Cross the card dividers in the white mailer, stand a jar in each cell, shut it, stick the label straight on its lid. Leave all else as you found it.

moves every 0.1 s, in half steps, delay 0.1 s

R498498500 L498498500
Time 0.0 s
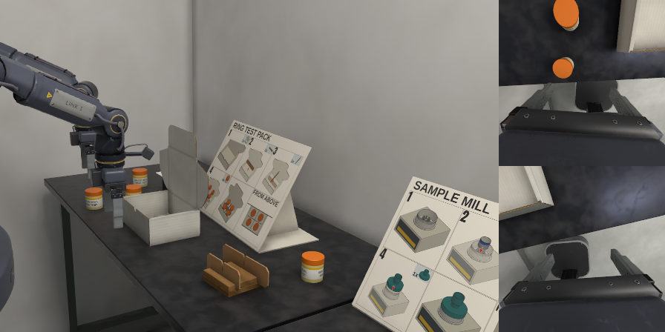C515 R423612565500600500541500409110e375519514 L384609650500600500541500409110e312518647

R498496500 L498496500
R498486500e500488500 L498486500e502488500
R498474498e502474500 L498474498e502474500
R498462498e502462502 L498462498e502462500
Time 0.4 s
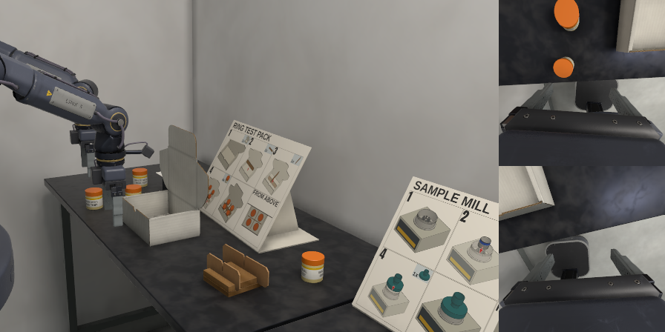C515 R423609565500600500541500409110e374516513 L384606650500600500541500409110e312516647

R498454498e500458500 L498454500e500458500
R500446500e498456498 L498446500e498456500
R500448500e498456500 L498446500e498456500
R498452500e500456500 L500452500e500456500
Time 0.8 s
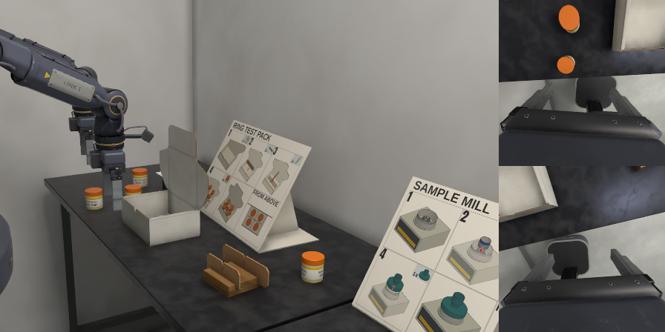C515 R423599565500600500541500409110e374507513 L384595650500600500541500409110e311507647

R498458500e500458500 L498458500e502458500
R498456498e500456500 L498456498e502456500
R498456498e500456500 L498456498e502456500
R498454500e500456500 L498456498e502456500
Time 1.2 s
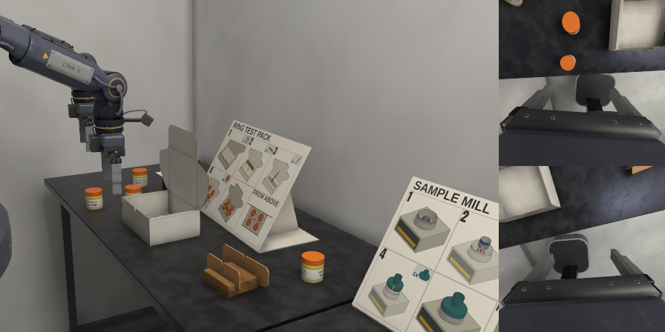C515 R423590565500600500541500409110e374498513 L384586649500600500541500409110e312498647

R498456500e502458500 L498456500e502458500
R498458500e502458500 L498458500e502458500
R498456498e500456502 L498456500e502456500
R498458500e500456502 L498458498e502458500
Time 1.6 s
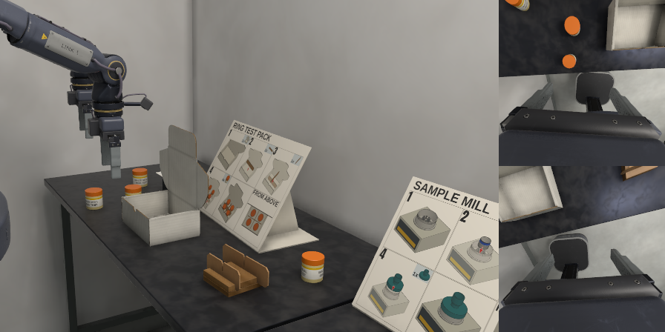C515 R423580565500600500541500409110e374489513 L384577650500600500541500409110e312488647

R498458500e502458500 L498456500e502458500
R498458500e502458500 L498458500e502458500
R498462498e502458502 L498462500e504458502
R498470498e506458504 L498470498e506458502
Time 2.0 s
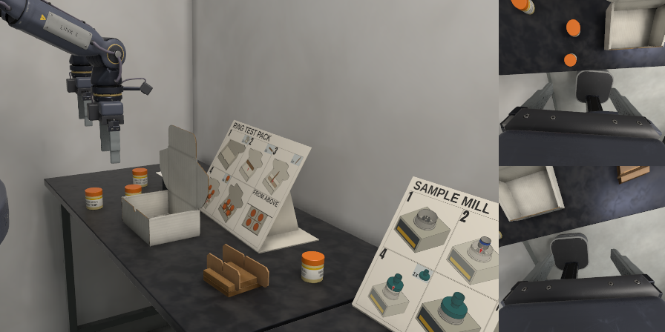C515 R423572565500600500541500409110e374480513 L384569650500600500541500409110e312479647

R498482498e504474504 L498482498e506474500
Re502492502
L498498500
hold
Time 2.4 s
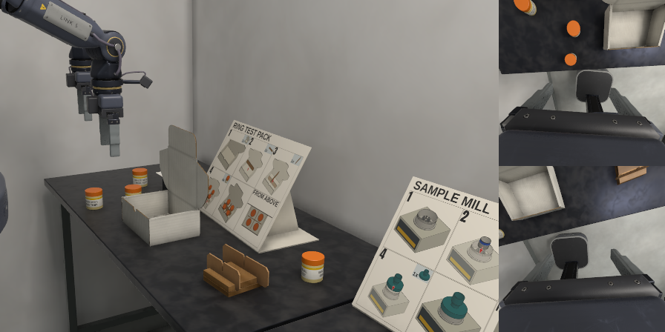C515 R423570565500600500541500409110e375476514 L384567650500600500541500409110e312476647

hold
hold
R506504494502492498460 L514514505502500494500
R517512489504484498460 L533532511505500488500
R529522482506474498460 L553554518507500484500
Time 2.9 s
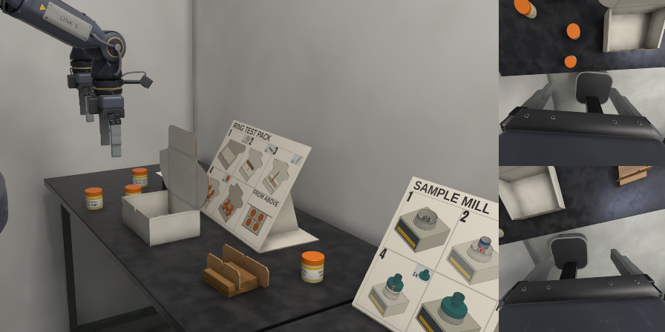C515 R424571564500600501546501411110e375477513 L387570651504600501541500409110e315477648

R538528477508468499500 L566568523509500481500
R542532473508464497460 L572574524510500477500
R542532473508462497460 L568570523510500477500
R542532473508460497460 L553554518509500481500
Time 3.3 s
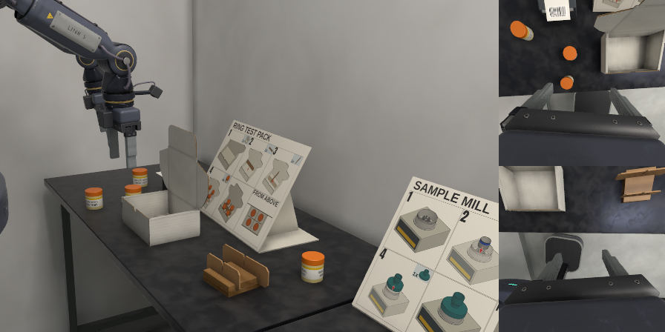C515 R433578559501600507567505426070e380479513 L402585656518598508541500409110e328480649

R542530473508460497465 L535534513507500486500
R540530475508462497500 L516514503
R540530475510462495500
R542532475510462495500
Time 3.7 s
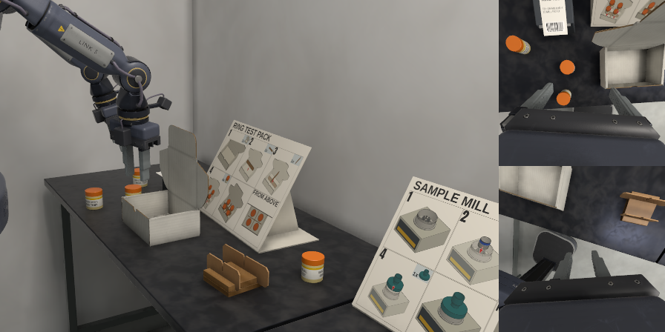C515 R442585554500599514585507448035e387483511 L407590657523597511541500409110e333482649

R542532473508462497500 L498498500
R540530475508462497500
R540532473508460497500
R540532473508460497500
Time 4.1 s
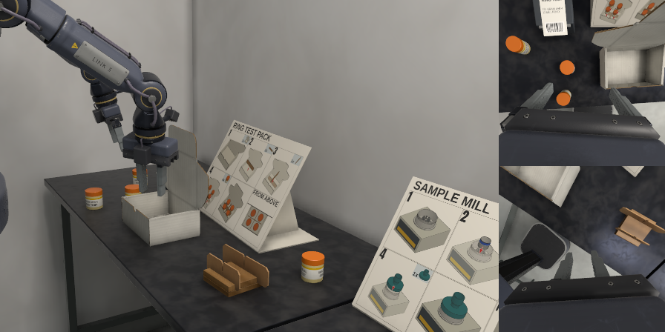C515 R451592548497598520596508474035e395489508 L407590657524597511541500409110e333482649

R540532473510462497500
R540530473510462497500
R542532473508462497500
R540530475508462495500
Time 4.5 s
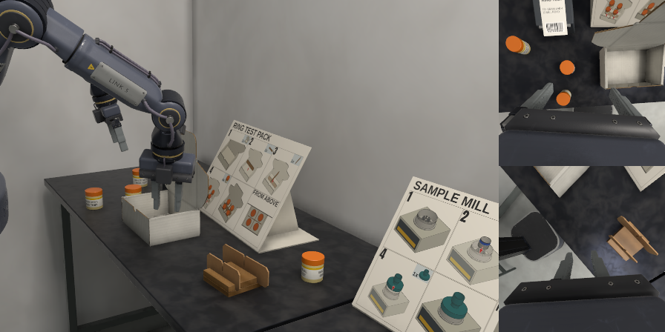C515 R461599542493596525600507502035e404498504 L407589657524597511541500409110e333482649

R538532475508462495500
R540530473508460497500
R540530475508462497500
R538530475508464497500
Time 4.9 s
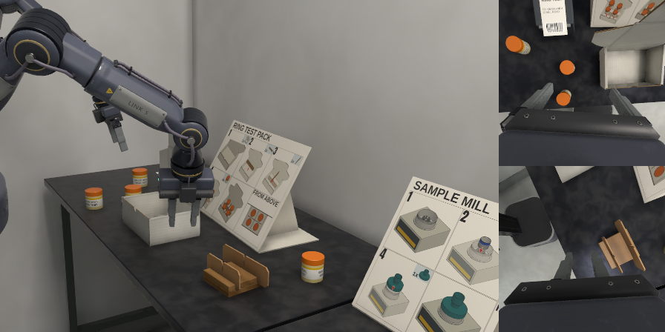C515 R469606537487595528595504530035e412509500 L407589657524597511541500409110e333482649

R534528476508466497500
R525520482506474496500
R515512489504484498500
R506504494
